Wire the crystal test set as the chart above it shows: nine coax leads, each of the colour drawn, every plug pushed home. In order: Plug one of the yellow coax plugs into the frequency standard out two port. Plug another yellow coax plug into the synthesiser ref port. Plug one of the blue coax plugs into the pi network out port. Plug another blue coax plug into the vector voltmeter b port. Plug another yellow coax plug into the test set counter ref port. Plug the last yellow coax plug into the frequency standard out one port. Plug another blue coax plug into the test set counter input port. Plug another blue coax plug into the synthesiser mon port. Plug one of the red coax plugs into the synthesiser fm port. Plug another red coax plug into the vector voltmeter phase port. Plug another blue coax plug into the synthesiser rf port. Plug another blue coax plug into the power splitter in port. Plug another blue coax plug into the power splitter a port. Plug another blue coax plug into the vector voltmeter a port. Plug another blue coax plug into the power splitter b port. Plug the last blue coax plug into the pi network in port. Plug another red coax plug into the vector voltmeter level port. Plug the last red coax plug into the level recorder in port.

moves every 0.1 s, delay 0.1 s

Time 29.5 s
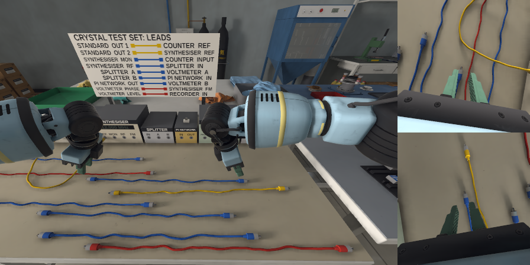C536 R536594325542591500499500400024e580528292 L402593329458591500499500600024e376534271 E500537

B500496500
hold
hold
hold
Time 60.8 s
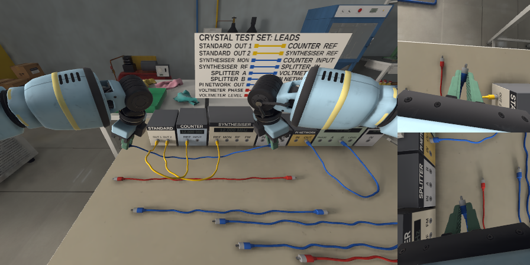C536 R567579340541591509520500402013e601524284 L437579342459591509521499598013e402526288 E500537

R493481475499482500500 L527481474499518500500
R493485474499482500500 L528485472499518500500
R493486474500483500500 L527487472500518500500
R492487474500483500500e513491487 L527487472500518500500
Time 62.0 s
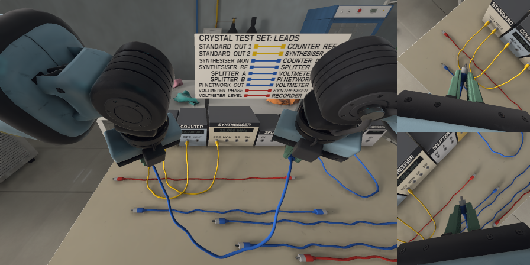C536 R557559307523591535584500446013e618514268 L471559307478591536585500553013e407511285 E500537

hold
hold
R500500501500500500500
R499500502500499500500 L500500502
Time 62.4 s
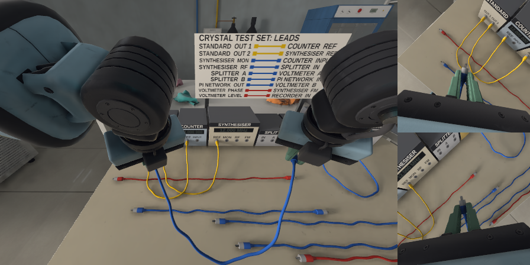C536 R556558305522591536586500449013e619514267 L473558305479590537587500549013e408510285 E500537

R496501509501497501500 L504501510500502499500
R492502519501495503500 L508502520501505497500
R486504532502493504500 L513504532502508496500
R482505541503490505500e492507511 L517505542503510495500
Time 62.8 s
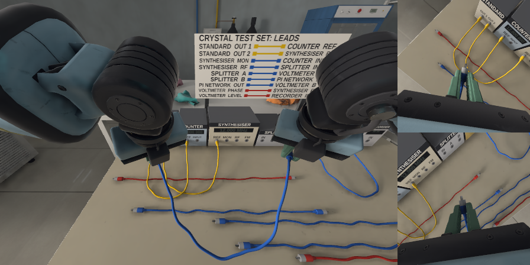C536 R555559310518591538588502453013e618515268 L475559310482591538589498546013e408511286 E500537

R481506545503489506500e491507511 L519506547503511494500
R481507546503488506500 L519507548503512493500
R481510545502488506500 L519509547503512493500e505515507
R481513545502489507500 L519512546502512494500e507515507
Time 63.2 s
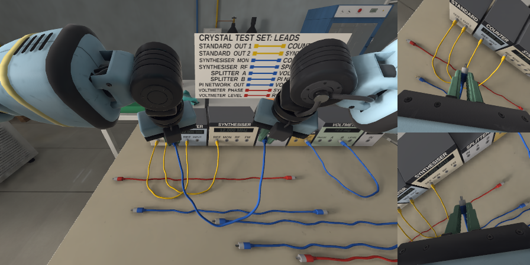C536 R547561328505590543594510467013e614519273 L483561329496590543594489531013e410518289 E500537

R482519544502489507500 L518517545502511494500e511519509
R483524541502489506500 L517522543502511494500e511522509
R483529538502490506500 L517527539502511494500
R484534533501490505500 L516533534501510494500
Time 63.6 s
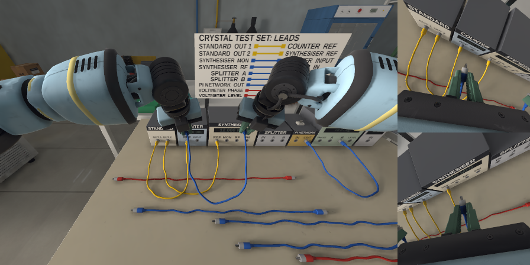C536 R539569347489589544597520484013e608526280 L490568348511589544597480514013e415526292 E500537

R487540524501491505500 L514539525501508494500
R490544514501493504500 L511542514501507495500
R492540506500495503500 L509539506500505497500e503522502
R493533503500497502500 L507532503500503498500e505516502
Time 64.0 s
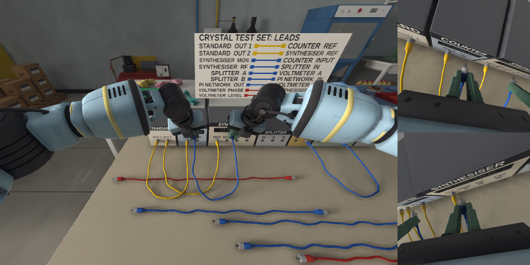C536 R534586358477587543596527496013e604537284 L496585359524587543596473502013e418538295 E500537

R495527502 L505526502e504513501
R496521501 L504521502
R498512500 L502513500
R499504500 L501504500
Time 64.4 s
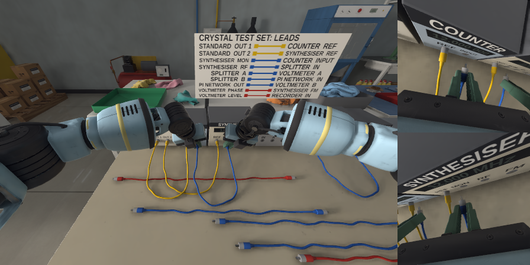C536 R531598359475587542596528499013e602543286 L499597361526587542596471499013e420544296 E500537

hold
hold
R503500504 L499500504
R506499507 L498500508500501500500
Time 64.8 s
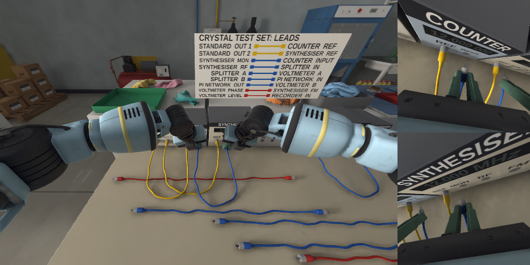C536 R531599360475587542596528499013e602544286 L499598361526587542596471499013e421545296 E500537

R505500508 L498500509
R503500508 L499500509
R501500509 L500500509
R500500509 L500501510
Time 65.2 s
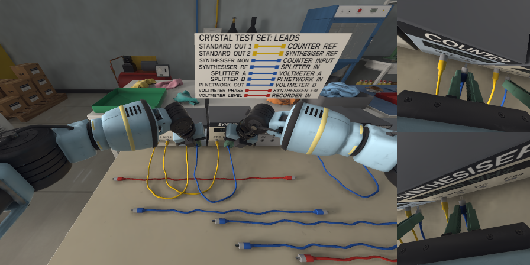C536 R533599363475587542596528499013e601544286 L498598365527587542596471498013e422546296 E500537

R500500509 L500501510
R499500510 L501499510
R499501511 L501500512
R499502513 L501501514
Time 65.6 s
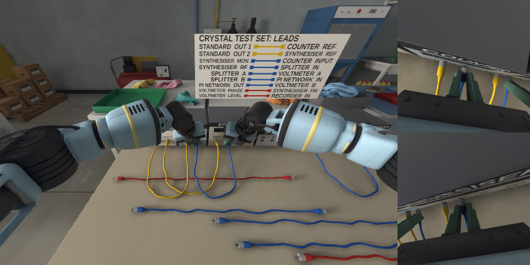C536 R533599367475588541596528499013e599545288 L498599368526588541596472499013e425547297 E500537

R499502512
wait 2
R499502510
R499502512
hold
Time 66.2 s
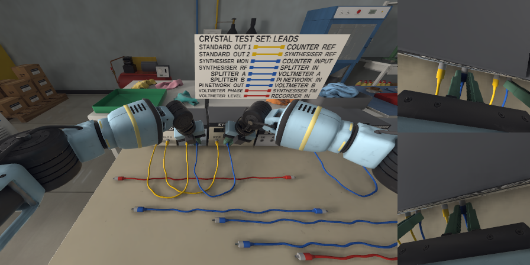C536 R533599368475588541596528499013e598545289 L498599370526588540596472499013e426547298 E500537

hold
R500501506503501501500 L501500505
R501500501503501501511 L500500501502500499511
R501500500 L500500500
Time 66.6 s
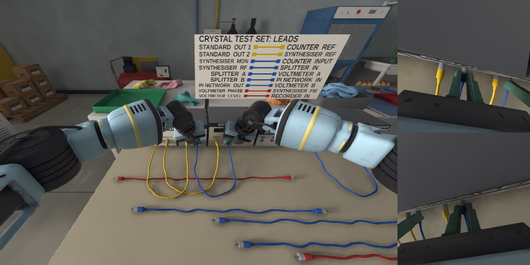C536 R533599368475588541596528498013e598545289 L498599369526587541596472499013e426547297 E500537

hold
hold
R500498499 L499498499
R503491496 L497491496
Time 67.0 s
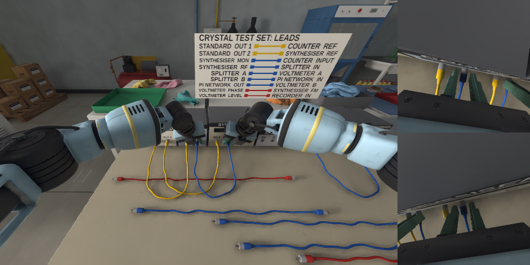C536 R533599367475587543596529499024e599545287 L498598368527587542596471498024e425547296 E500537

R506482491500501499500e510486495 L493482491500499501500e487486497
R512477486500505498500 L485478485500495502500e483480497
R517478483500510497500 L477479482499490503500
R521484482499514495500 L472483482499485505500
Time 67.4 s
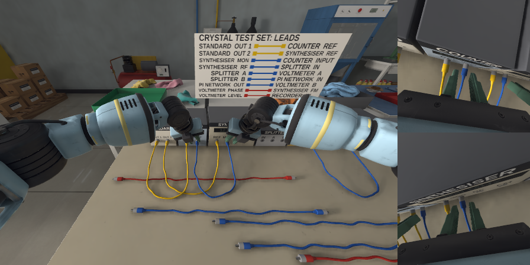C536 R536593363477587544596527496024e603540285 L495592365524587543596472502024e420542296 E500537

R521488482499516494500 L470488483499483506500
R521491484499517495500 L470492483499482506500
R521495485498518496500 L470495484498481505500
R520498486498518496500 L472497485498481504500e491490496
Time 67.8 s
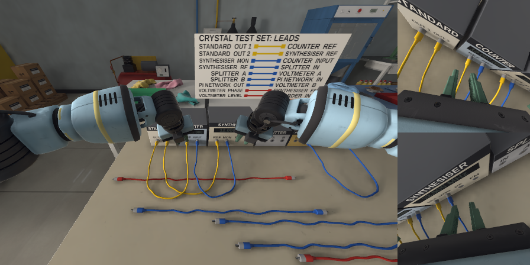C536 R545587355494588546594520473024e608535282 L482586357507589546595480525024e412536293 E500537

R519500487498518496500 L473500485498481504500e492490496
R519501487498518497500 L473501485498482503500
R519503487498519497500 L473503486498482503500
R519503487498519497500 L474503486498481503500
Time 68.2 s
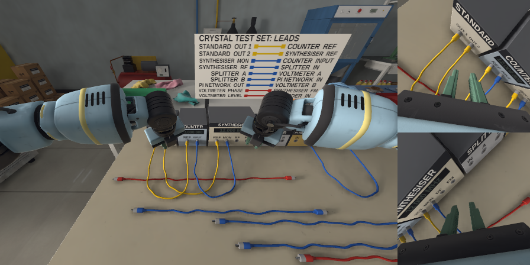C536 R554587349511590543584514448024e609533281 L470586350489590543585485551024e408533292 E500537

R518504488498518498500 L474503487498481503500
R518504488498518498500 L474504487498481502500
R518505488498518498500 L475505486498481502500
R517505488498518498500 L475505486498481502500e493499497
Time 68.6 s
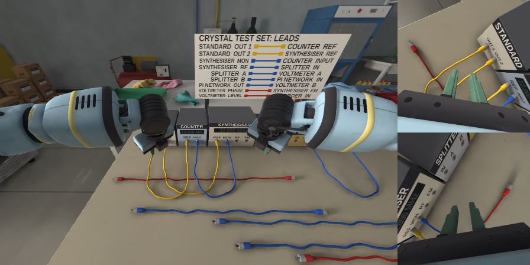C536 R562588344526590535566510426024e610533280 L458587345475590535567490574024e404533290 E500537

R517506488498518499500e502499499 L475505487497481501500e491500496
R518505489497518499500 L474505487497481501500e491501496
R518504489497518499500 L474505487498481501500
R518506488497519499500 L475505486498482501500
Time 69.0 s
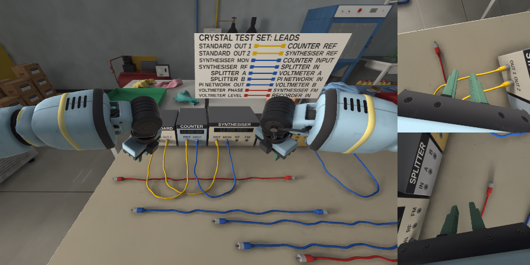C536 R569590338535590524544506410024e611532279 L447589338464591523543494590024e400533288 E500537

R518506488498519499500 L475505486497482501500
R518505488498518499500 L475505487497481501500
R517505489497517499500 L476505488497482501500
R513504491498514500500 L481504490498486500500
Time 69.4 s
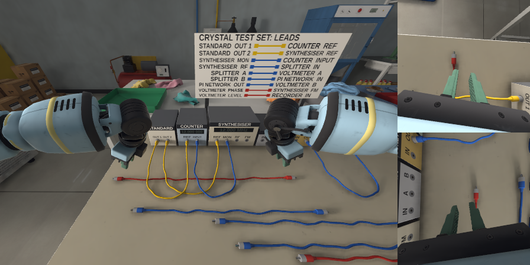C536 R577592333541591510517503402024e613534278 L436591332459591509516498599024e395535286 E500537

R510503494499510500500 L486503493499490500500
R505501497499505500500 L493501496499494500500
hold
R500500500
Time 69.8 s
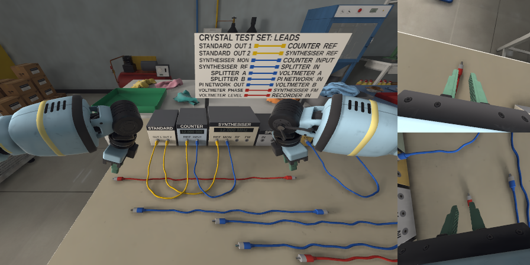C536 R582594330542591501501500400024e614535278 L430593329458591500500500600024e392536284 E500537

hold
R501502499 L500502499
R503510496 L498510498
R505518492500501500500 L495519497500499500500e498504499
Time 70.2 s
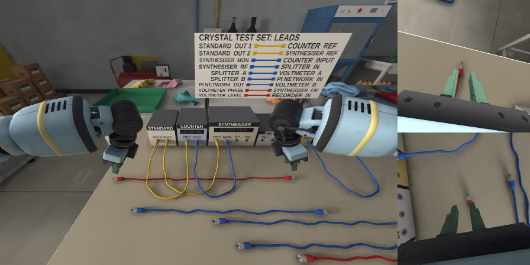C536 R582594330542591501501500400024e614535277 L430593329458591500500500600024e392536284 E500537

R506523492500502500500 L495523496500498500500e498506499
R505524493 L496523497
R503523496500501500500 L498523498500499500500
R500519499 L499519499
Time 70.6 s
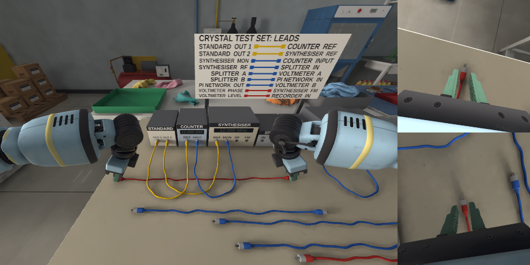C536 R584605326542591500499500400024e616539276 L428604328458591499498500600024e390540284 E500537

R500511500 L500511500
hold
hold
R500503500500500500476 L500502500500500500476
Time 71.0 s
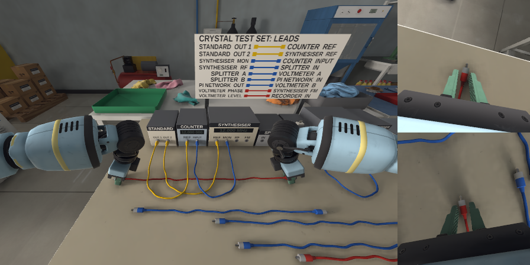C536 R584608327543590500499500400024e616542277 L428607328458591499497500600024e391543284 E500537

hold
hold
hold
R500502502 L500501502
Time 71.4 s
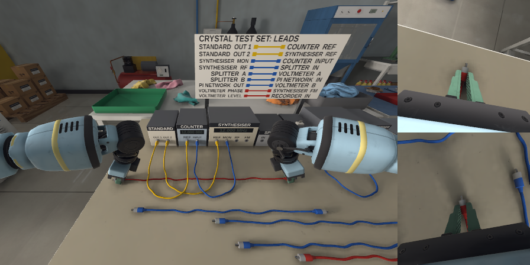C536 R584608326543590499499500400013e616542277 L428607328457590499497500600013e391543284 E500537

R500494502500499501500 L501493501500502500500
R499482502500497500500 L501481501500503500500
R498465500500495500500 L501465500500504500500
R498454499500494500500e503476495 L502455500500506500500e498475497
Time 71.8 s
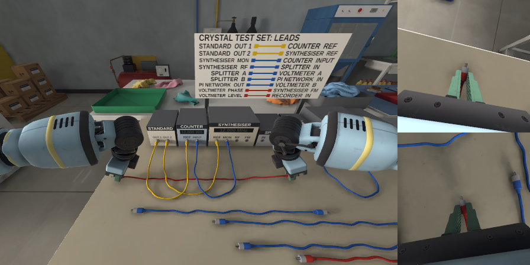C536 R584603326543590501502500400013e616540276 L428602327457590500500500600013e390541283 E500537

R498449499500494500500e501482497 L503451500500507500500e500463495
R497449498500493500500e500468493 L503451498500507500500e501457493
R495451493500491500500e500461490 L507452493500510500500e503456491
R492451487500488499500e501462487 L511453486499513501500e503460489
